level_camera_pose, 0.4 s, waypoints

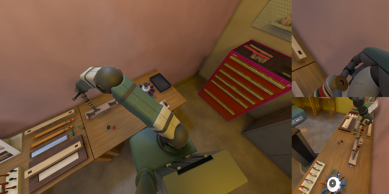R -492 687 433, -6 100 -7, -80 0 61, 12, tips 16 27 107, 18 65 108, 6 44 65. Base. Camera 978, 0 84 54, 100 0 0
R377672358494600493420500561012t500500500i500500500m500500500 B500500500

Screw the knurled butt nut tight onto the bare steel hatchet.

R376672358460589478453500588000t501504498i501494498m500501498
